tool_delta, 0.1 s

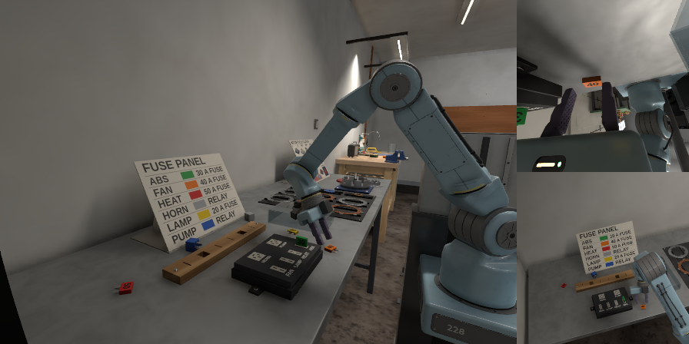R 202 291 686, 38 87 -31, 64 0 77, 41. Base. Camera 323, 0 16 99, 100 -2 0

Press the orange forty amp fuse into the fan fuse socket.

R493499512500494500500 B500500500
